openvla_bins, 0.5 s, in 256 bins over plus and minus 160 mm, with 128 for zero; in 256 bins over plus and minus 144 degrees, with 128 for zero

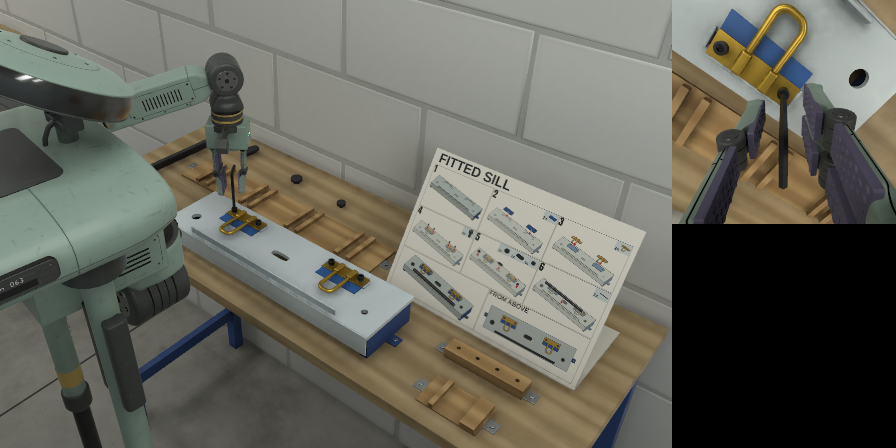R -222 -86 1543, -2 83 55, -100 -4 3, 29. Base. Camera 976, 1 -81 -59

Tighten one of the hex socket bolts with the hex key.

128 128 128 128 128 128 0 128 128 128
